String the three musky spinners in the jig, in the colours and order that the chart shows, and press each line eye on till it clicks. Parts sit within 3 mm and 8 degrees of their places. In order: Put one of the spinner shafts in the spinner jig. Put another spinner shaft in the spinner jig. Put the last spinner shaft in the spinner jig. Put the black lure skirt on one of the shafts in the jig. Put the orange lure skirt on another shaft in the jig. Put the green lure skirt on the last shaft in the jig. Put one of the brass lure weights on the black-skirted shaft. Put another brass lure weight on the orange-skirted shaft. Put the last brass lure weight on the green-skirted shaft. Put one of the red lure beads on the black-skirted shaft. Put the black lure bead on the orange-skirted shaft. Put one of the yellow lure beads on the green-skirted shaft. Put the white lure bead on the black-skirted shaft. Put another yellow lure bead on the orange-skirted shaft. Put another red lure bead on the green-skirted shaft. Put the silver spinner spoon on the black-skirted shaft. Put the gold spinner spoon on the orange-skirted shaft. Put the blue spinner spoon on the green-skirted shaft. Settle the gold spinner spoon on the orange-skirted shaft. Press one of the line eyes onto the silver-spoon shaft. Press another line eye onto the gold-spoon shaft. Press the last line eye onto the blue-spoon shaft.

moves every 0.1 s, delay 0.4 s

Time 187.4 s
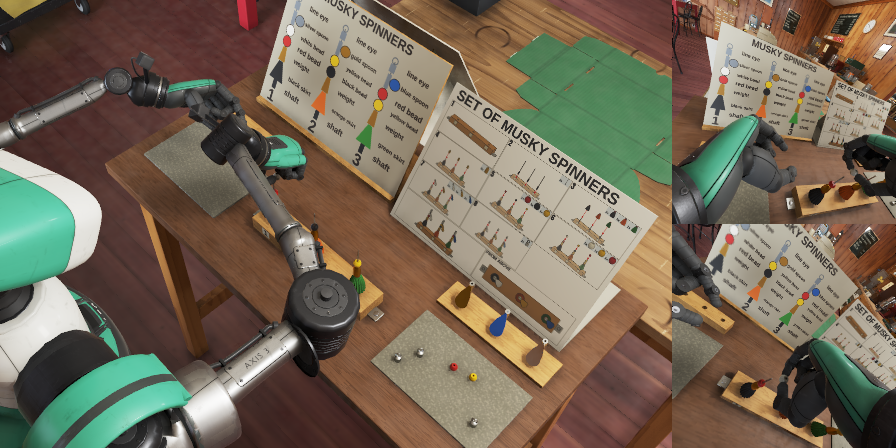C553 R476755465501600500572500569002t517534606i519558608m507545565r490541558l478541552e495712371 L453750497568550446438500422014t515473624i515432626m506457574r490460566l479461560e334737458

R497501502
R496501503
R496501503
R496501503
R496502503
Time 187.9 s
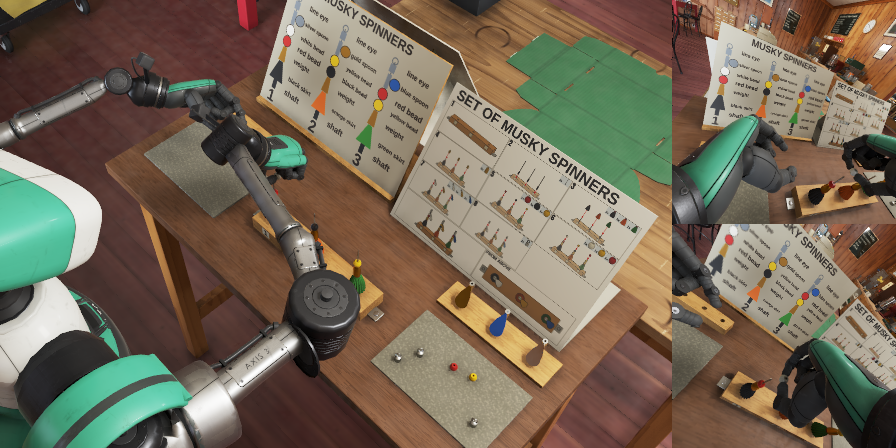C553 R476755465500600500572500569002t517534606i519558608m507545565r490541558l478541552e495712371 L453750497568550446438500422014t515473624i515432626m506457574r490460566l479461560e334737458

R498504501
R499506500
R500506500
R500506500
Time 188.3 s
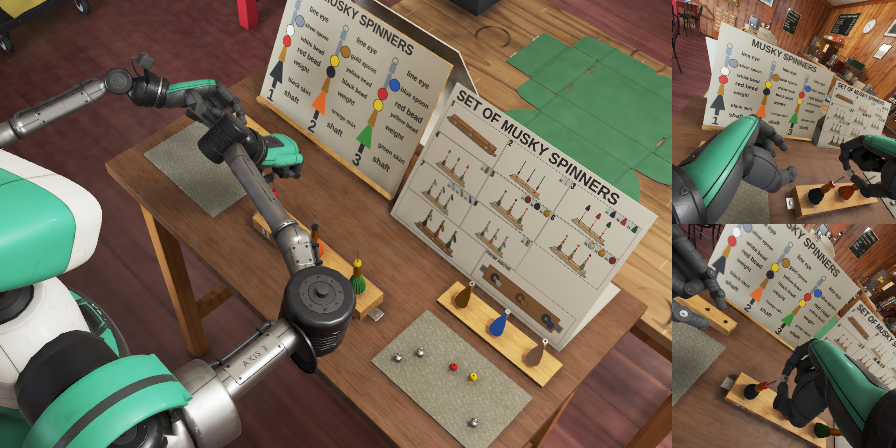C553 R474756466500600500572500569002t517534606i519558608m507545565r490541558l478541552e494712372 L453750497568550446438500422014t515473624i515432626m506457574r490460566l479461560e334737458

R500505500
R500506500
R501506500
R500506499
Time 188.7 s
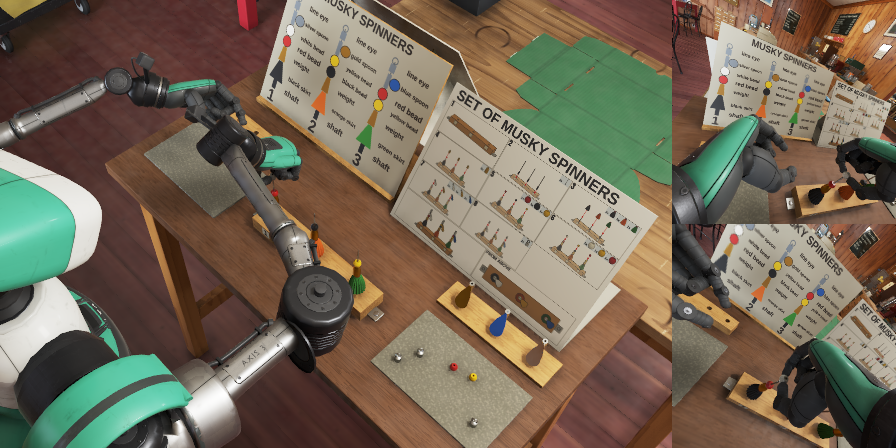C553 R473758467500600500572500569002t517534606i519558608m507545565r490541558l478541552e493713373 L453750497568550446438500422014t515473624i515432626m506457574r490460566l479461560e334737458

R500505499t501503499i500496498r499501499
R500505500
R501506500
R500506500e499507499
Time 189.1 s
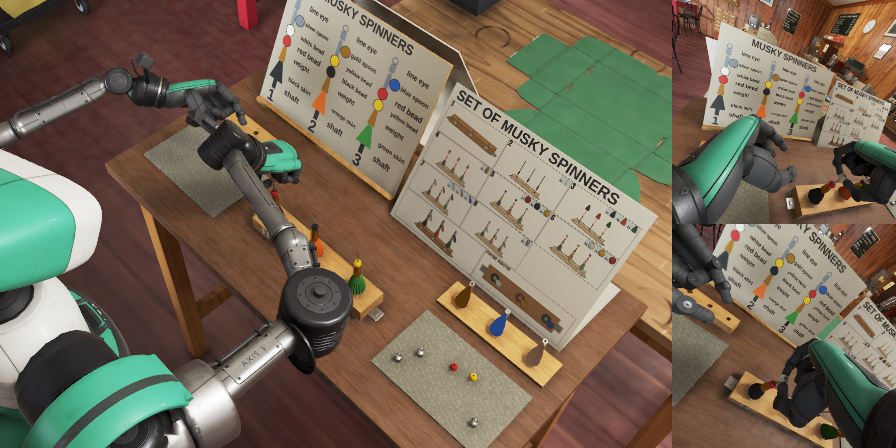C553 R473761467500600500572500569002t517534606i519558608m507545565r490541558l478541552e493714373 L453750497568550446438500422014t515473624i515432626m506457574r490460566l479461560e334737458

R500506500
R500505500
R500505500
R500505500t501503499i501497498
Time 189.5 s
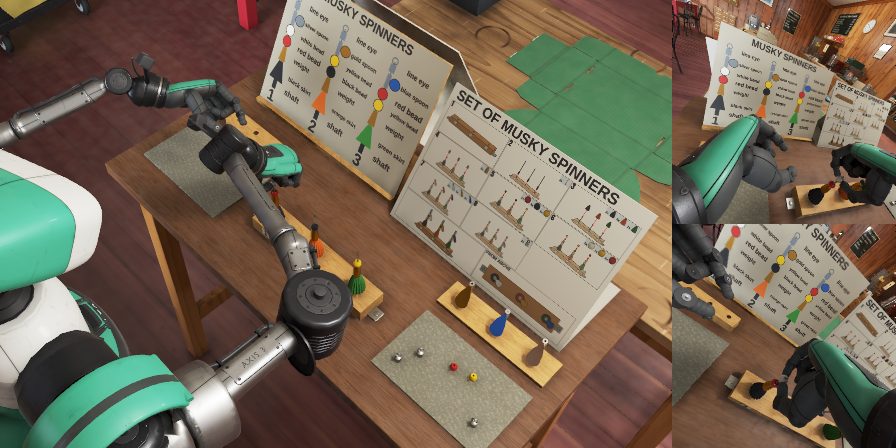C553 R473763467500600500572500569002t518534606i518558608m507545565r490542557l478541552e493715372 L453750497568550446438500422014t515473624i515432626m506457574r490460566l479461560e334737458

Rt500501500i500499500
Rt500499500i500501500
Rt500499500
Rt500498500i500502500
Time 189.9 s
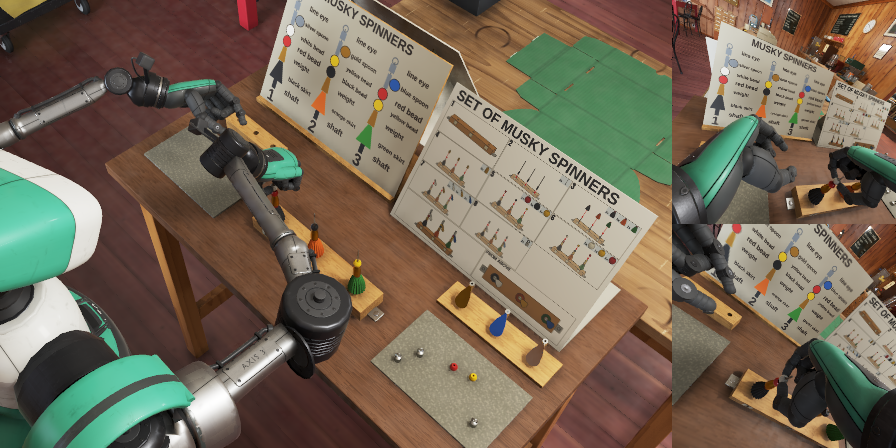C553 R474765467500600500572500569002t518534606i518558608m507545565r490542557l478541552e493717372 L453750497568550446438500422014t515473624i515432626m506457574r490460566l479461560e334737458

Rt500497501i500502500
Rt500494501i499507500m500500501r500499501l500500501
Rt500496500m500499505r500500502
Rt499499499i499504500m500500506r500499506l501498505
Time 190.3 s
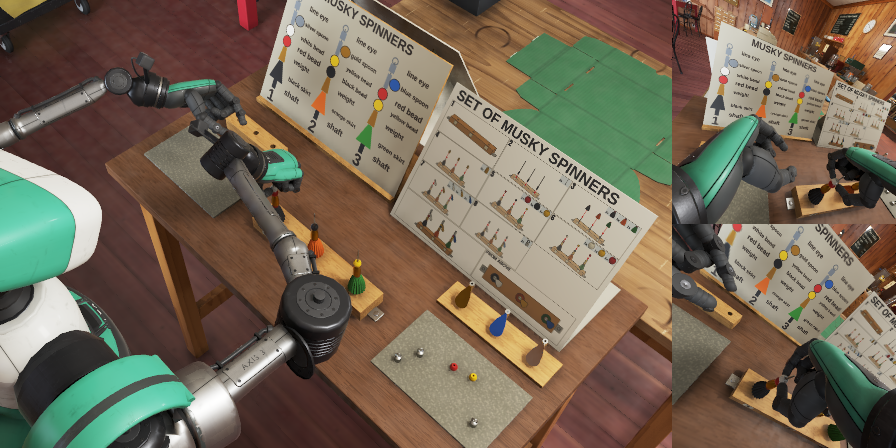C553 R473766467500600500572500569004t518533607i518559608m507545565r490542557l478541552e493717372 L453750497568550446438500422014t515473624i515432626m506457574r490460566l479461560e334737458

Rm499500506
Rm499500505l500499502
Rr500500502l500500502
Rm500500502r500500502
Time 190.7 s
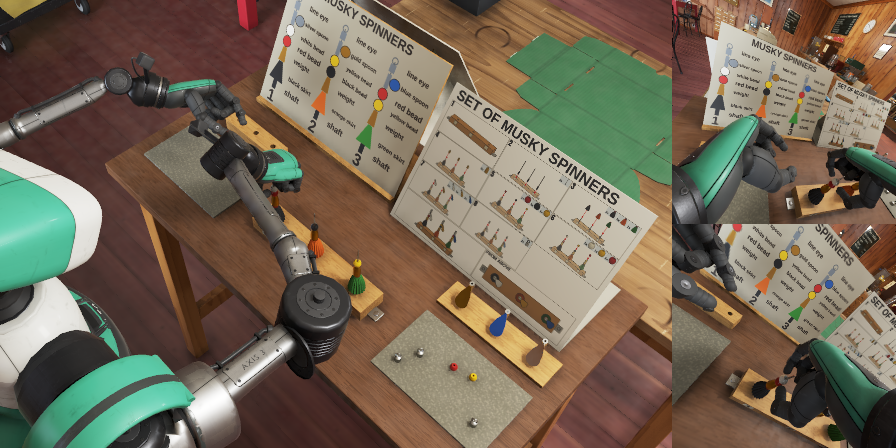C553 R473766467500600500572500569012t518527607i518565608m507544566r490541558l478541553e493717372 L453750497568550446438500422014t515473624i515432626m506457574r490460566l479461560e334737458

Rl501499502
Rr500500502l501500502
R500498499
R500492499r500499501
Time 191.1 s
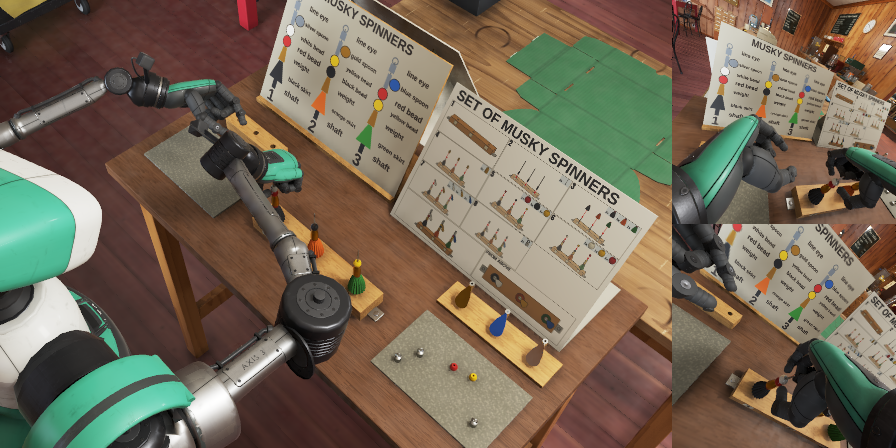C553 R473766467500600500572500569011t517528606i517566608m506544573r490541563l478539557e493717372 L453750497568550446438500422014t515473624i515432626m506457574r490460566l479461560e334737458

R500483500
R500470500
R500461499
R505465494
R512476488500501500500
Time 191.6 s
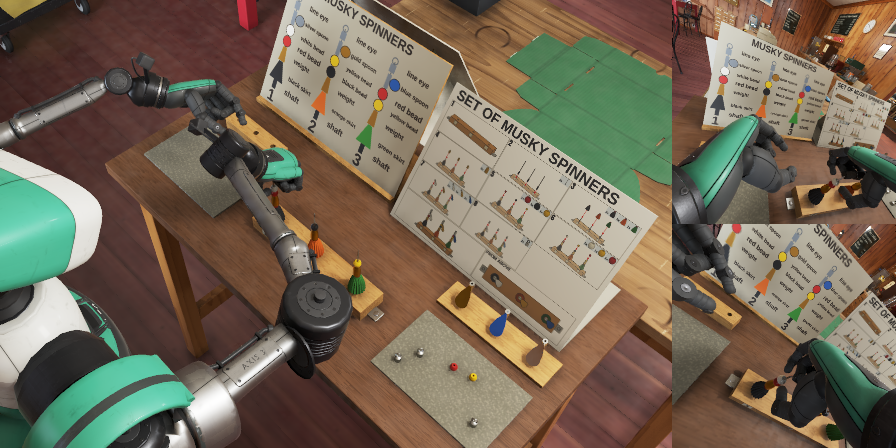C553 R473764467500600500572500569011t517528606i517566608m506544574r490540566l479539559e493717372 L453750497568550446438500422014t515473624i515432626m506457574r490460566l479461560e334737458

R523488479500503501500
R533496471499504501500e523503472
R539500465499504500500e525505465
R541500463500504500500
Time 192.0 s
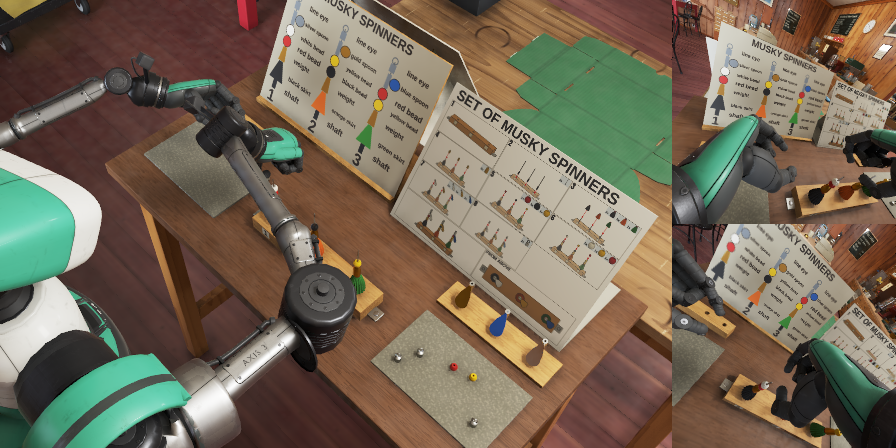C553 R475751465501600500573499569011t517528606i517566608m506544574r490540566l479539559e494710372 L453750497568550446438500422014t515473624i515432626m506457574r490460566l479461560e334737458

R541499463500504500500
R541500462499504500500
R541500463499504500500
R541500463500504500500
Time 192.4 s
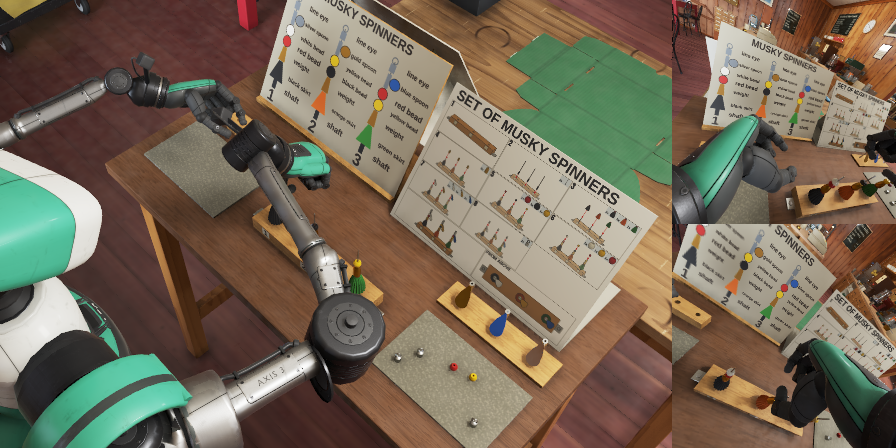C553 R488749453500600500576500565011t517528606i517566608m506544574r490540566l479539559e503711361 L453750497568550446438500422014t515473624i515432626m506457574r490460566l479461560e334737458

R541500463500504500500
R541501463499504500500
R540504463499505500500
R540509463500505500500
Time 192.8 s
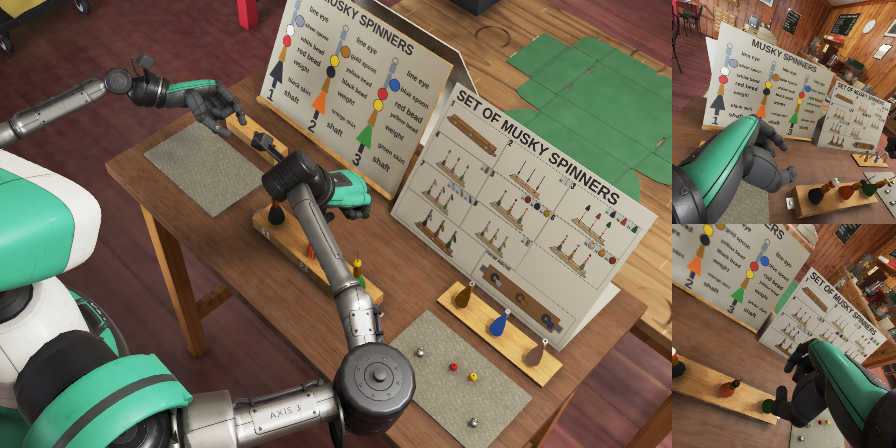C553 R505749438500600500580500560011t517528606i517566608m506544574r490540566l479539559e511711344 L453750497568550446438500422014t515473624i515432626m506457574r490460566l479461560e334737458

R539514465500505500500
R538519466500504500500
R536525467500504500500
R535530468500504500500
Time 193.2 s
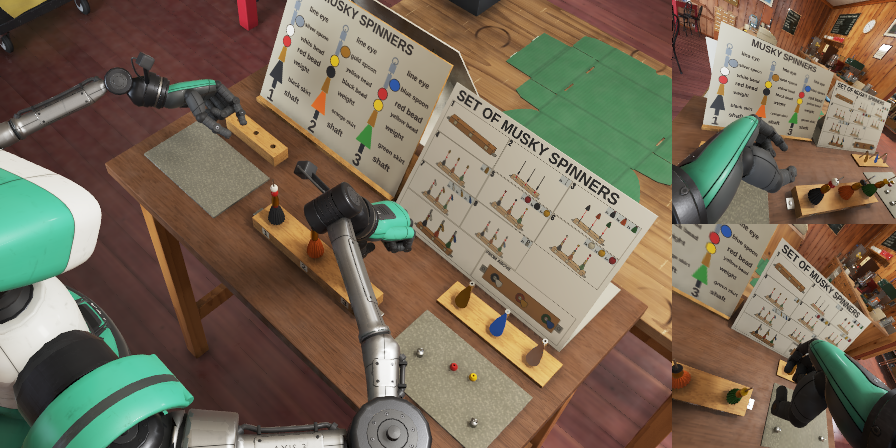C553 R521750422500600500583500555011t517528606i517566608m506544574r490540566l479539559e515710326 L453750497568550446438500422014t515473624i515432626m506457574r490460566l479461560e334737458

R533533470500504500500
R532535471500504500500
R531535472500505500500
R531535472500505500500
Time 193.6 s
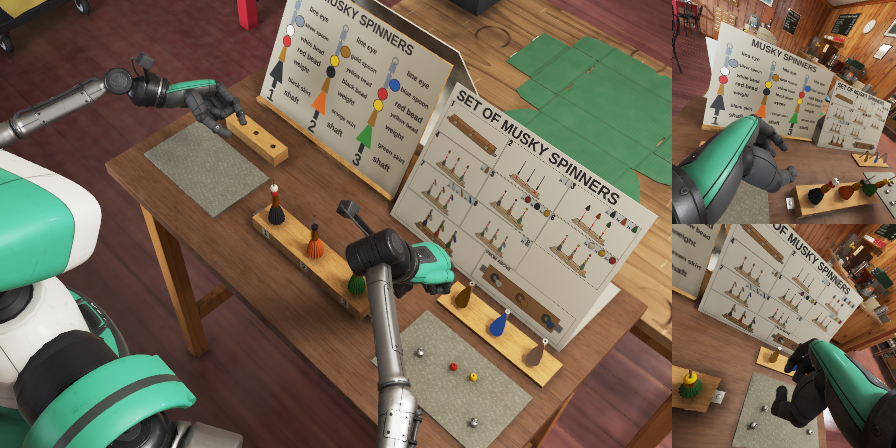C553 R536759408500600500586500550011t517528606i517566608m506544574r490540566l479539559e514712311 L453750497568550446438500422014t515473624i515432626m506457574r490460566l479461560e334737458

R530534472500504499500
R529532473500504499500
R522525480
R515516487500502500500
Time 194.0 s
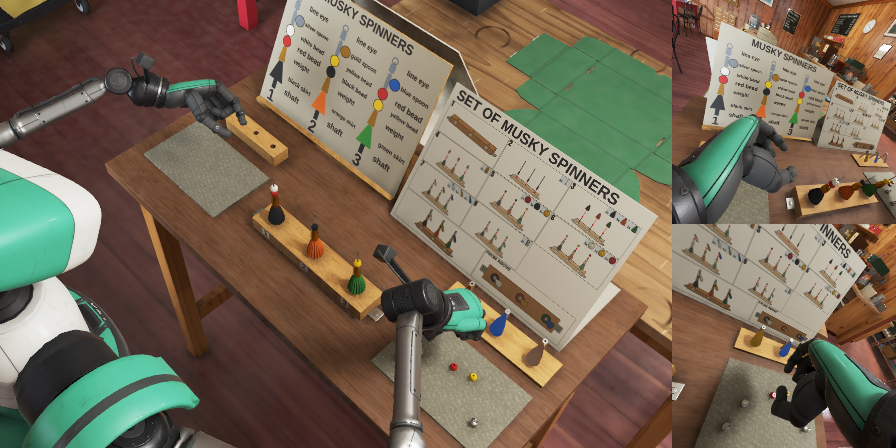C553 R549773396499600500589501545011t517528606i517566608m506544574r490540566l479539559e512714302 L453750497568550446438500422014t515473624i515432626m506457574r490460566l479461560e334737458

R507508494
R502502498
hold
hold
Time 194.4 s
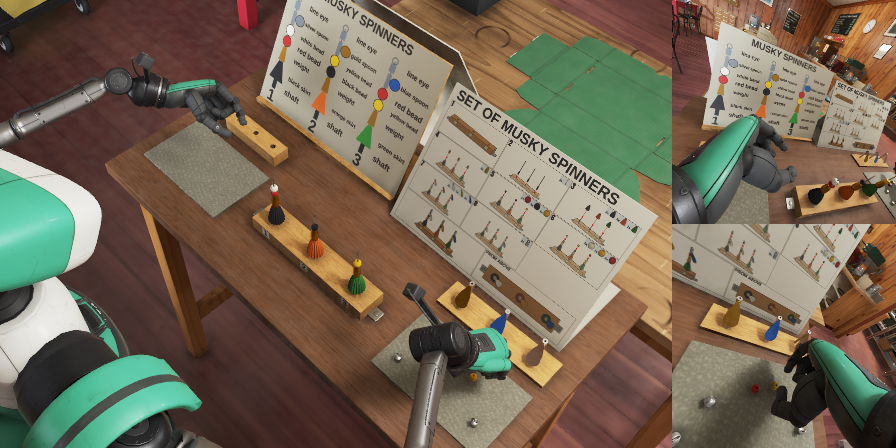C553 R559785386500600500591500541011t517528606i517566608m506544574r490540566l479539559e510716298 L453750497568550446438500422014t515473624i515432626m506457574r490460566l479461560e334737458

hold
R500505500
R500512500
R499518500
R499520500
R500517500
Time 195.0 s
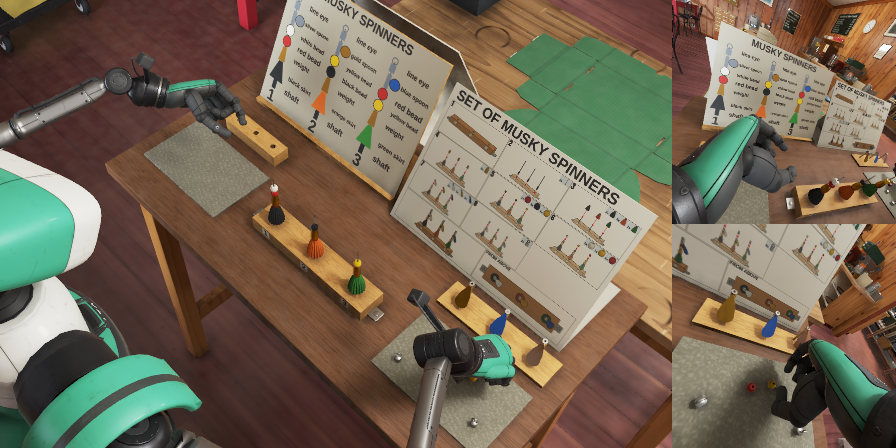C553 R560786385500600500592500540011t517528606i517566608m506544574r490540566l479539559e510716297 L453750497568550446438500422014t515473624i515432626m506457574r490460566l479461560e334737458

R500511500
R500505500
hold
hold
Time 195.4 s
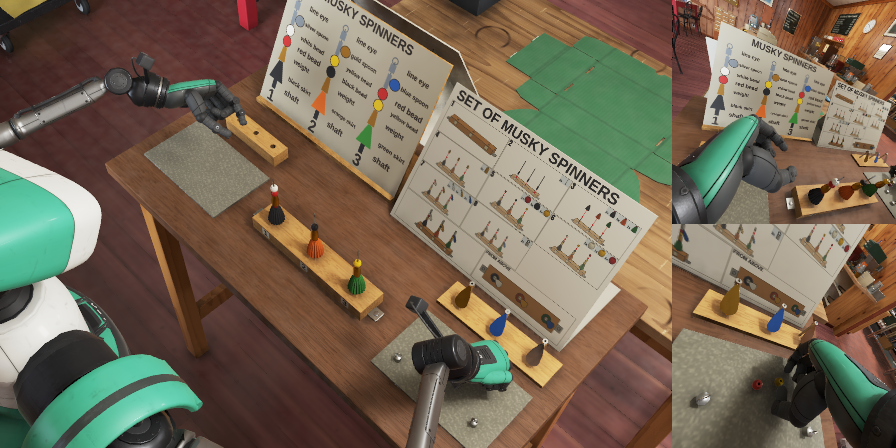C553 R560793385500600500592501540011t517528606i517566608m506544574r490540566l479539559e510719299 L453750497568550446438500422014t515473624i515432626m506457574r490460566l479461560e334737458

Rt500503500i500497500
Rt501505500i501495500
hold
Ri500495500
Ri500496500
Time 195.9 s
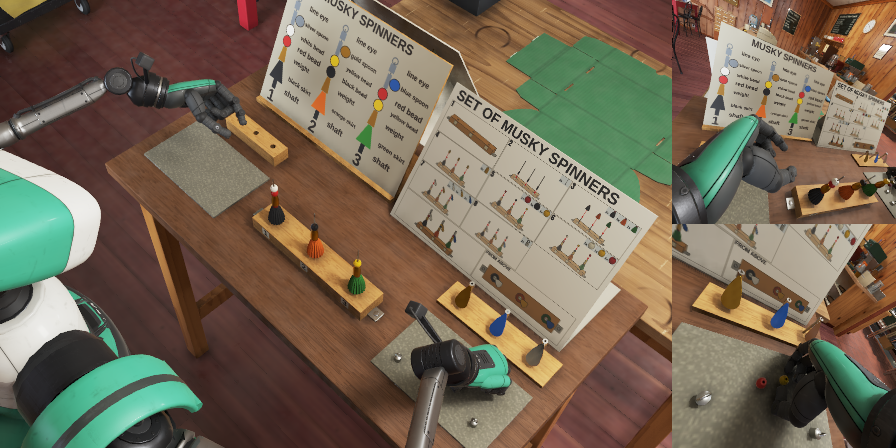C553 R560795385500600500592500540011t517528606i517565608m506544574r490540566l479539559e510720299 L453750497568550446438500422014t515473624i515432626m506457574r490460566l479461560e334737458

Rt500501500i500496500
Rt500498499i500499499
Rt500501498i500498498m500500498r500501498l500500498
Rm500500497r500500497
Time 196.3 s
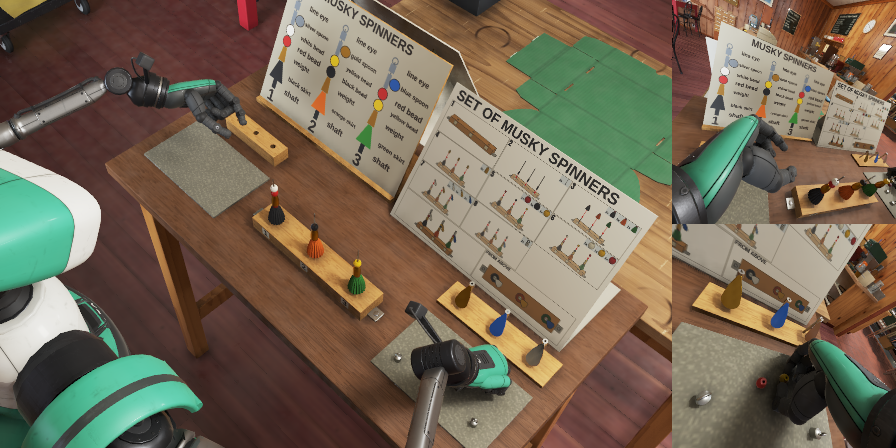C553 R560796385500600500592500540004t518533606i518560607m506544574r490540566l479539559e510720299 L453750497568550446438500422014t515473624i515432626m506457574r490460566l479461560e334737458

Rt500503499i500497500m500500497l501500497
Rm500500497r500500497
Rm500500497r500500497l501501498
Rt500503499i500497499m500500497l500500498
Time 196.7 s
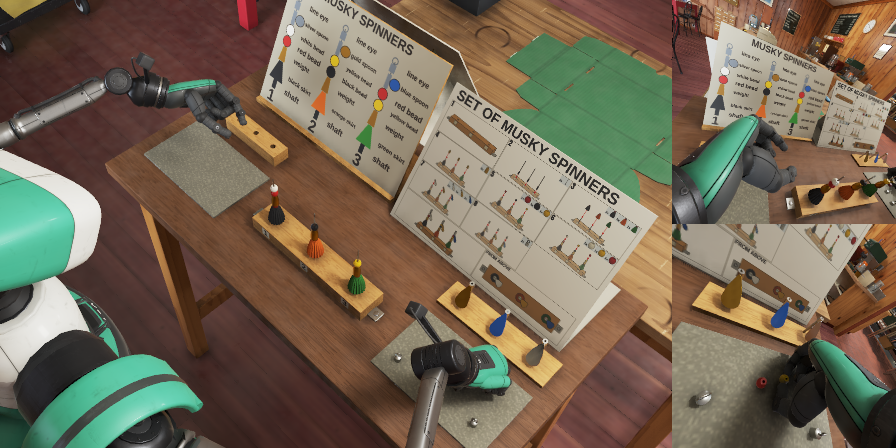C553 R560796385500600500592500540004t518532605i518559606m506544573r490540565l479539558e510720299 L453750497568550446438500422014t515473624i515432626m506457574r490460566l479461560e334737458

R500499500i501496499m500500497r500500497l500500498
R500494500m500500497l500500498
R500486500t500503499m500500497r500501498
R499474501
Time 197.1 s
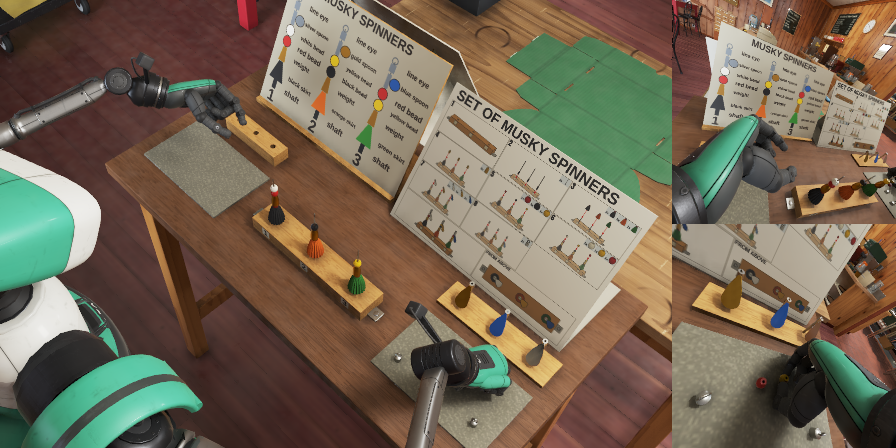C553 R560796385500600500592500540002t518534606i518559607m506544569r490540561l479540556e510720299 L453750497568550446438500422014t515473624i515432626m506457574r490460566l479461560e334737458

R497466503m500501499r500501499l500501499
R490463509500499500500
R480465517500497500500
R471467525500495500500i500496498r500501499l500501499
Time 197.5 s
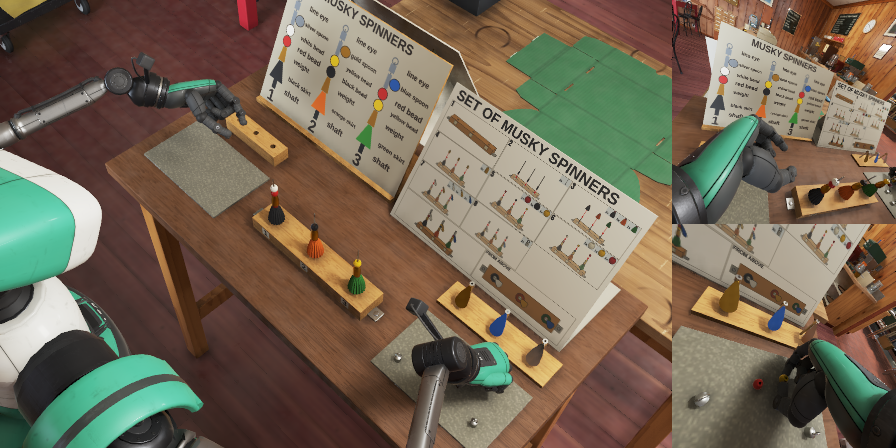C553 R560792385500600500592500540002t518534606i519558608m506544565r490540559l479540553e510719299 L453750497568550446438500422014t515473624i515432626m506457574r490460566l479461560e334737458

R466468530500494500500
R463468533500494500500
R463469533499494501500
R463469533499494501500
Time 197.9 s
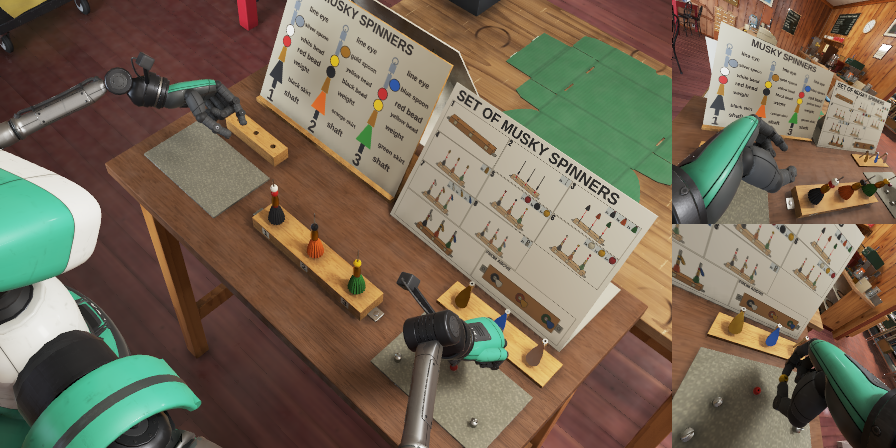C553 R555778390500600500591500543002t518534606i519558608m506545565r490541558l478541553e510715298 L453750497568550446438500422014t515473624i515432626m506457574r490460566l479461560e334737458

R462471533500493500500
R460476534500493500500e505495530
R459481535500494500500
R457487537500494500500
